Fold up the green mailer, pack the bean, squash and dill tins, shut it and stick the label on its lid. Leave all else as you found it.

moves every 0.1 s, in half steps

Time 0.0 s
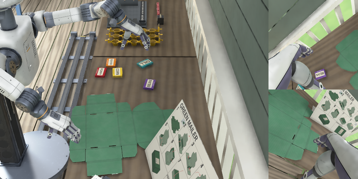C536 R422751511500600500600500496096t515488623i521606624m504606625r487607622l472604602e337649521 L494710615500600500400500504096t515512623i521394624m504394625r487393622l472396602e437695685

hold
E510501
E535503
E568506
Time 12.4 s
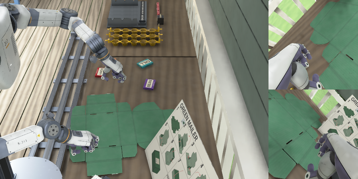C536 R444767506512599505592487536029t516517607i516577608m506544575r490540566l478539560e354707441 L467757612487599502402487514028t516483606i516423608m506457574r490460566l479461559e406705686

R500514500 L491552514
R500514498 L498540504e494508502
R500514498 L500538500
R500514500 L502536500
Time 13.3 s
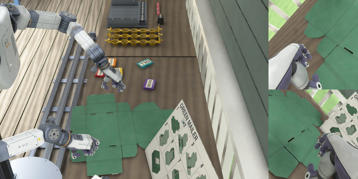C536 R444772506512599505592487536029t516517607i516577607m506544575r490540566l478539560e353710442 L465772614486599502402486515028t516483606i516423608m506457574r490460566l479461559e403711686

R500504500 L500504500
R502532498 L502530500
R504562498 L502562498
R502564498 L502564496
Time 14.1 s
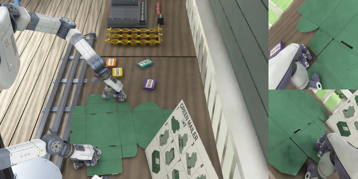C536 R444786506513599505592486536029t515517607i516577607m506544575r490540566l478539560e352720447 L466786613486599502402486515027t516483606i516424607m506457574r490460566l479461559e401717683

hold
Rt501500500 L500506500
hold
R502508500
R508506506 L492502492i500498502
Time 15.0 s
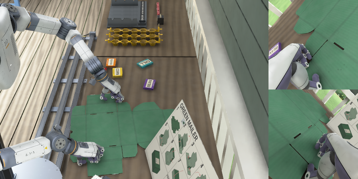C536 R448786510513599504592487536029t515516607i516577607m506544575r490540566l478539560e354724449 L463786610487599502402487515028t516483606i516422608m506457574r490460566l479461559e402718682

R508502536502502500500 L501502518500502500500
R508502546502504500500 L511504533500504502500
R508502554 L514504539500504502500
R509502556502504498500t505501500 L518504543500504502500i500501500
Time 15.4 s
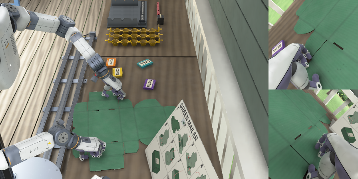C536 R449786518513599504593487535029t513516607i516577607m506544575r490540566l478539560e356731455 L465786617487599503402487516028t516483606i516422608m506457574r490460566l479461559e400716685

R511504557502504498500t506501500 L522504543500506502500
R514504553500506500500t507501500 L524504541500506502500
R516504551500506500500 L526504537500506502500i500501500
R516504543t507501499 L525504529
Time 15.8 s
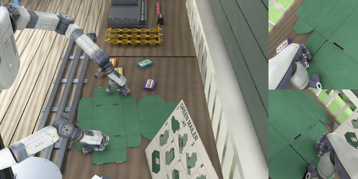C536 R452786527513599504594487532029t514516607i516577607m506544575r490540566l478539560e359739463 L471786626487599503403486519028t516483606i516422608m506457574r490460566l479461559e399714689

R516504539502504498500t507501499 L523502523498506500500i500502500
R515504533 L521502517
R513502527502504500500t507501499 L520502511500504502500
L514502503500504502500
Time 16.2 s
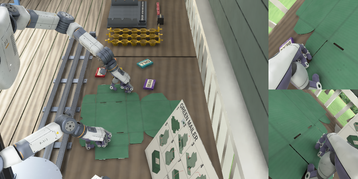C536 R454786532513599504594487531029t516517607i516577607m506544575r490540566l478539560e362743468 L475786631487599503403487520028t516483606i516423608m506457574r490460566l479461559e399712689

R502500506 L508500498
R494494496t506501499 L508494502e506488500
R488484489 L512484509
R490460490t502500499 L510456508500502500500
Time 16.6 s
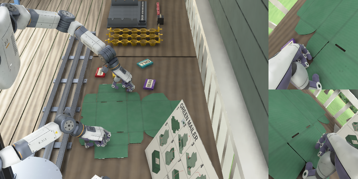C536 R453784531513599504594486530027t522518606i516577607m506544575r490540566l478539560e361742467 L477784632487599503403486522027t516483606i516424608m506457574r490460566l479461559e400710689

R492442496t496499500 L502430500500504498500i500499500
R492440510500498500500t495499500 L497432480502518496500
R487450523500496500500t495499500 L494454460502534494500
R476468545500492500500 L491476440502550490500
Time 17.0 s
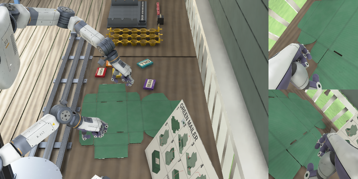C536 R451772534513599505594486532028t517517606i516577607m506544575r490540566l478539560e363740465 L477772627491599506408490538028t516483606i516423608m506457574r490460566l479461559e401706691

R463484566498486502500t499499500 L489490429503562486500
R454494578498484502500 L487496425503566484500e521494483
R452496580500484500500 L487498423503566484500
R452498578500484500500 L487498423503566486500
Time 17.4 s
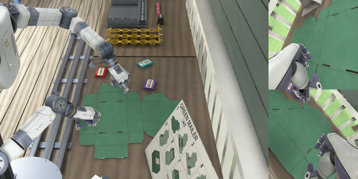C536 R441771550512599505590487542028t516517607i516577607m506544575r490540566l478539560e364745472 L475771611506599509435497576028t516483606i516423608m506457574r490460566l479461559e405705688

R454498578500482502500 L487498425503566486500
R454498578500482502500 L489496425503566484500
R454498578500484502500e512522543 L489500429503564486500
R470498551500490502500 L492498454500544490500
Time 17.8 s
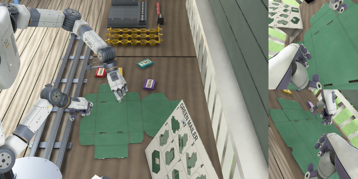C536 R433770564511599506585488552029t516517607i516577607m506544575r490540566l478539560e366750481 L473770597518598506471499596028t516483606i516423608m506457574r490460566l479461559e411705681

R489500520 L497498482
hold
hold
R500514500 L500538504
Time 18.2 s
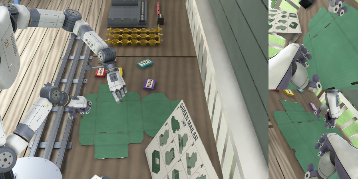C536 R431770567510599506584488553029t516517607i516577607m506544575r490540566l478539560e367751482 L473770595521598504479500598028t516483606i516423608m506457574r490460566l479461559e411705680

R500528502 L500574506
R498534504 L498582506
R498532506 L498568504500502500500e499524486
R498532504 L498552502e501518486
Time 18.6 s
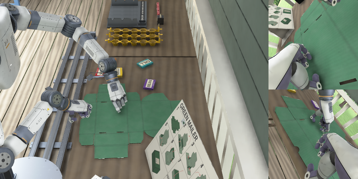C536 R431777568510599506584488553029t516517607i516577607m506544575r490540566l478539560e364751482 L472786596520598504479500598028t516483606i516423607m506457574r490460566l479461559e410711677

R500530504 L500538500
R500520502 L498530502
L500530502502500502500
R506504500 L500530502
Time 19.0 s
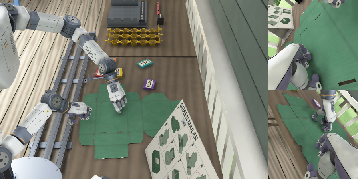C536 R430780568510599506584488553029t516517607i516577607m506544575r490540566l478539560e363752483 L473786596521598504479500598027t516482606i516424606m506457574r490460566l479461559e410712676

hold
Lt501501501
Li500499503
R508502500
R510502498 Lt500502501i499498503
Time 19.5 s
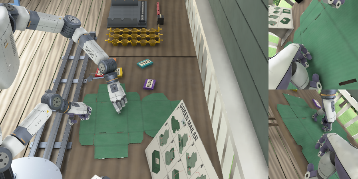C536 R430781568510599506584488553029t516517607i516577607m506544575r490540566l478539560e363752483 L473786596521598504479500598027t516483607i516424607m506457574r490460566l479461559e410712676

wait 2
Li499497503
hold
R506508502 Li499496503
R506522502 Lt501501500
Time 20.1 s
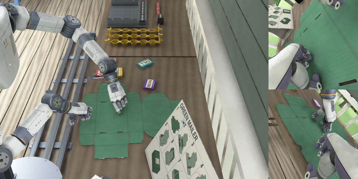C536 R431781568510599506584488553029t516517607i516577607m506544575r490540566l478539560e363752483 L473786596521598504479500598027t516483607i516425607m506457574r490460566l479461559e410712676

R506532502502502500500 Li499495503
R506530500
R506522500500500500500
R512514499 Li499494504
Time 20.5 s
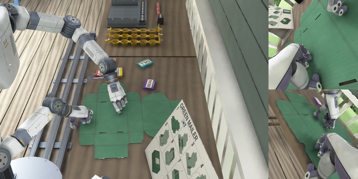C536 R431786568511599507584487552029t516517607i516577607m506544575r490540566l478539560e361752483 L473786596521598504479501598027t516483606i516424607m506457574r490460566l479461559e410712676

R518506499
R522506499
R520504499500500496500
R512496499501500482500t499500500 Lt501501501i499493504
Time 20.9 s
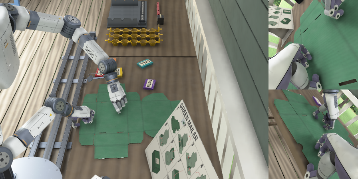C536 R434786568512599507584487553029t517516607i516577607m506544575r490540566l478539560e363752484 L473786596521598503479501598027t516483606i516424607m506457574r490460566l479461559e410712676

R506492498501500474500
R498496500501500488500
R494504500500500506500t498502499
R500512500499500518500t500501500 Li499492504
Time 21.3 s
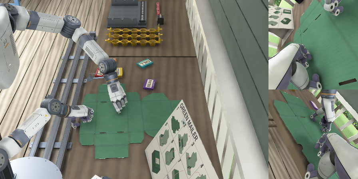C536 R433785568520598507583480553029t516517607i516577607m506544575r490540566l478539560e358753483 L473786596521598503479501598027t516483607i516424607m506457574r490460566l479461559e410712676

R510514498499500518500
R518508501500500506500
R516504501500500492500
R512500499501500478500t500499500
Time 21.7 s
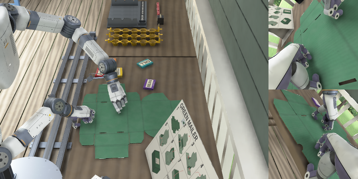C536 R434786568515599507583483553029t517516607i516577607m506544575r490540566l478539560e361753484 L473786596521598503479501598027t516483607i516424607m506457574r490460566l479461559e410712676

R508498498501500470500 Lt501502501i498491504
R504492500502500466500t499501499
R504486500502500466500t498502499
R506478500501500470500t498502499
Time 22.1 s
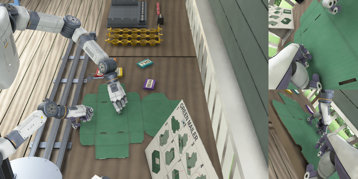C536 R435783568537593507578465552030t517515607i516577607m506544575r490540566l478539560e351753484 L473786596521598503479501598027t516483607i516424607m506457574r490460566l479461559e410712676

R508472500501500476500
R514468503501500482500t498502499e492500498 Lt501503500
R518466503501500488500t498503499e506500496 Li498490504
R522466503
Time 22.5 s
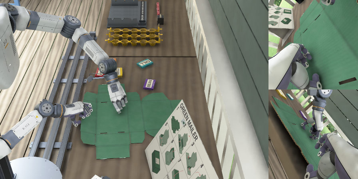C536 R436777568549587507572455552030t517515608i516577607m506544575r490540566l478539560e348753484 L473786596521598503479501598027t516483606i516424607m506457574r490460566l479461559e410712676

R524474503t498504498
R518484503
hold
Rt499504498 Lt500504501
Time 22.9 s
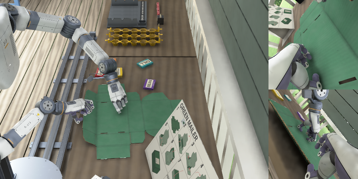C536 R438774568549587507572455552029t515517607i516577607m506544575r490540566l478539560e351753484 L473786596521598503479502598027t516482606i516423607m506457574r490460566l479461559e410712676

Rt499503498 Li498490504
R512498503
R520490503502498504500
R530484503502500508500 Li498490504
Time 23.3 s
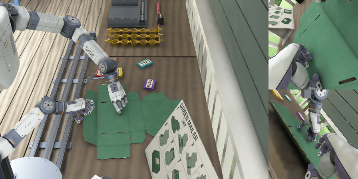C536 R439773568548587508573455552027t515518606i516577607m506544575r490540566l478539560e352753484 L473786596521598503479502598027t516482607i516423607m506457574r490460566l479461559e410712676

R538484504500500510500 Lt500505500
R544488502499500514500t500501499
R552492502499500518500
R556496503499500518500
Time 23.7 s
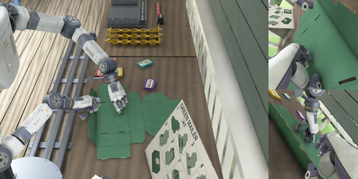C536 R446770569540591508577462552027t516519606i516577607m506544575r490540566l478539560e364753485 L473786596521598503479502598027t516482607i516423608m506457574r490460566l479461559e410712676

R560504503499500520500t500499500 Lt500506500
R560512501499500520500t499499500
R558522501499500522500
R556524501499500522500t499499500
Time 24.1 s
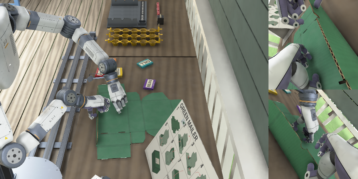C536 R455771569528596507581472552028t517518606i516577607m506544575r490540566l478539560e377751488 L473786595521598503479502598027t516482607i516423608m506457574r490460566l479461559e410712676

R548526500499500520500
R542528500499500516500 Lt500506500
R534528500499498512500t498499500
R528528499500500510500
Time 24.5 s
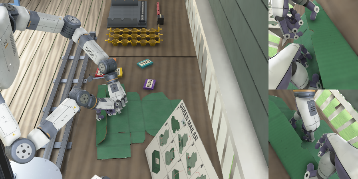C536 R463776570515599507584484553029t517517607i516577607m506544575r490540566l478539560e385749491 L473786595521598503479502598028t516483607i516423608m506457574r490460566l479461559e410712676

R520526499
R514528497500500502500 Lt500506500
Rt497501499
R506520496500500498500 Lt501502500i500497502
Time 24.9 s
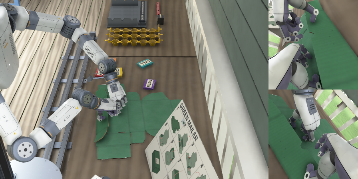C536 R464777570512599507584486552029t517516607i516577607m506544575r490540566l478539560e386748491 L473786596522598503479502598029t515483607i516422608m506457574r490460566l479461559e410712676

R494500496500500492500t497501499 Lt501496499i501504499m500500498r500500498l500500498
R478482495501500486500t497501499e473504477 Lt501492498i501508498m500500497r500500497
R466472496501498478500 Lt501491499i501509498m500500497l501500497
R458474498501498474500t498500500 Lt501494500i501506500m500500497r500500497
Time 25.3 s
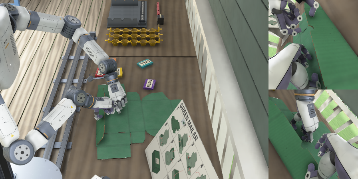C536 R460773569521597507582478552028t515517606i516577607m506544575r490540566l478539560e382749488 L473787596521598504479501598023t515480605i517427605m506456572r490460564l478461557e410712676

R454480498501500474500 Lt502498500i500501501m500500497r500500497l501499498
R454488498501500476500 Lt502500501i500497502m500500497l501499498
R456496498501500478500t500499500 Lt501501501i499497502m500500497r500500497l500500498
R462500498501500484500t501500500 Lt501502501i499496502r500499498l500499498
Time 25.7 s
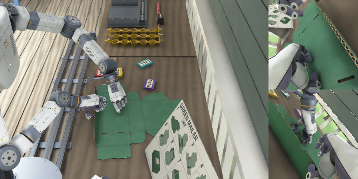C536 R450769569539592507577463552028t514517606i516577607m506544575r490540566l478539560e368752485 L473787596521598504479500598021t515479605i517429605m506456568r490460561l479460555e410712676

R478502499500500492500t502500500 Lt501503501r500499499l500500499
Lm500500501r500499501l500500501
R504504500500500500500 Lm500500503r500500502l500501502
R506504500 Li499495503r500500503l500501503
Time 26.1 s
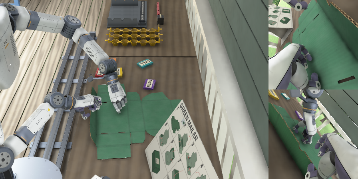C536 R447769569542590508575460552028t516517607i516577607m506544575r490540566l478539560e364753484 L473787596521598504479500598022t515480605i517429605m506456568r490459561l479460555e410712676

Lm500500503
Lm500500502r500500502
Lm500500502l501500501
R504504500 Lr500500501
Lm500500501r500500501l500500501
Lt502503502l500500501
R504504500
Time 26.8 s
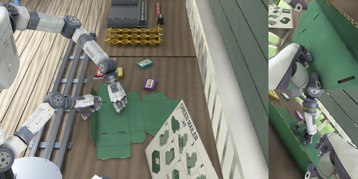C536 R447769569542590508575460552028t516517607i516577607m506544575r490540566l478539560e364753484 L473787596521598504479500598022t515480605i517429605m506457572r490459564l479461558e410712676

hold
Lm500500501r500500501
R516504497500498506500
R532506493499494514500 Lt501503501
R546510492499494518500
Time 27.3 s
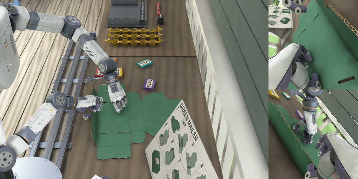C536 R449769568538592508576463554028t516517607i516577607m506544575r490540566l478539560e368751483 L473787596521598504479500598022t515480606i517428605m506457573r490459565l479461558e411712676

R554512498499496520500
R556518503499498522500
R556522504499500522500
R554530504499500522500
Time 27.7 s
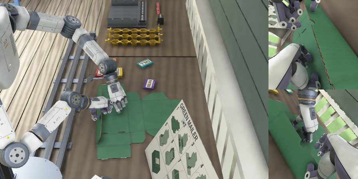C536 R459773568524597508580476555029t516517607i516577607m506544575r490540566l478539560e381748485 L473787596521598504479500598022t514480605i517428605m506457573r490459565l479461558e410712676

R554538504499500518500
R550546502499500514500
R544554502500500510500
R530560501498500508500
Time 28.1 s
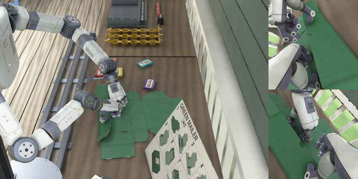C536 R467777569514599508582484555028t517517606i516577607m506544575r490540566l478539560e389746489 L473787596522598504479500598024t513481606i517427605m506457573r490459565l479461558e410712676

R518560499
R514560499
hold
hold
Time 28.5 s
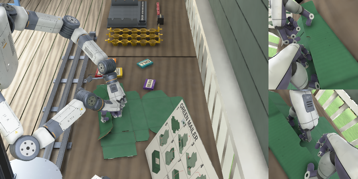C536 R468778569512599506582487555028t517518606i516577607m506544575r490540566l478539560e391746490 L472787596522597504479501598025t512481606i517426606m506457573r490459565l479461558e410713676

R510532500502492500500t498499501
R502508502502486498500
R494492500502488492500
R482482497505494486500
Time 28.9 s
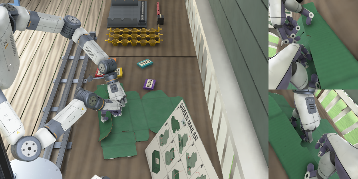C536 R467777569512599507578486561029t516517607i516577607m506544575r490540566l478539560e391745488 L473787596521598504479501598025t513481606i517426606m506457573r490459565l479461558e410712676

R468474495505498478500
R460474494505500474500e445508467
R452480492505500472500
R450488492503500474500
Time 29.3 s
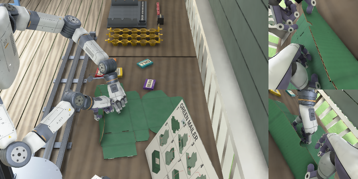C536 R459771568529595510574471560029t515516607i516577607m506544575r490540566l478539560e380747482 L473787596521598504479500598025t513481606i517426606m506457573r490459565l479461558e410712676

R450498494503500478500
R450506494503500482500t501500500
R456516494503500488500
R466520494502500492500
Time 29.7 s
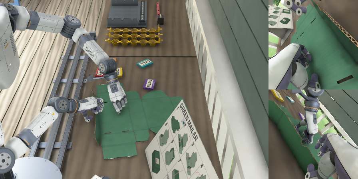C536 R448771566542590512570460560029t516516607i516577607m506544575r490540566l478539560e366749479 L473787596521598504479500598025t513481606i517426606m506457573r490459565l479461558e410712676

R482516497
hold
hold
hold
